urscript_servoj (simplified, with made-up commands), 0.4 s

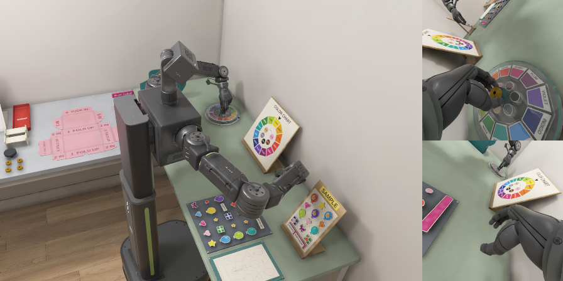R joints 87 85 -100 110 117 -54 -58, 419 -324 117, 0 0 -100, 35 94 0, 45, tips 12 11 105, 20 68 105, 5 68 105, -8 34 55, -18 33 50. L joints 80 54 -102 55 135 -77 -107, 525 372 49, 0 0 -100, 11 99 0, 21, tips 14 -22 104, 21 -55 106, 4 -56 105, -9 -36 47, -18 -35 43. Torso joints 730. Base. Camera -395 -1153 1265, 38 67 -64, 89 -45 5
right: servoj([1.5263, 1.4816, -1.7483, 1.9130, 2.0383, -0.9492, -1.0070])
right: rq_move(114)
right: set_thumb([0.012, 0.011, 0.105])
right: set_index([0.020, 0.068, 0.105])
right: set_middle([0.005, 0.068, 0.105])
right: set_ring([-0.008, 0.034, 0.055])
right: set_little([-0.018, 0.033, 0.050])
left: servoj([1.3956, 0.9371, -1.7859, 0.9555, 2.3545, -1.3481, -1.8677])
left: rq_move(190)
left: set_thumb([0.014, -0.022, 0.104])
left: set_index([0.021, -0.055, 0.106])
left: set_middle([0.004, -0.056, 0.105])
left: set_ring([-0.009, -0.036, 0.047])
left: set_little([-0.018, -0.035, 0.043])
set_torso([0.730])
set_base([0.000, 0.000, 0.0000])

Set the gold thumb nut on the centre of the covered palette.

right: servoj([1.5275, 1.4845, -1.7476, 1.9158, 2.0379, -0.9502, -1.0062])
right: set_thumb([0.012, 0.010, 0.105])
right: set_index([0.020, 0.069, 0.105])
right: set_ring([-0.008, 0.035, 0.055])
left: servoj([1.5014, 1.1976, -1.9269, 1.4245, 2.2097, -0.7115, -1.0527])
left: rq_move(144)
left: set_thumb([0.013, -0.014, 0.104])
left: set_index([0.020, -0.064, 0.105])
left: set_middle([0.004, -0.062, 0.105])
left: set_ring([-0.009, -0.035, 0.050])
left: set_little([-0.018, -0.034, 0.046])
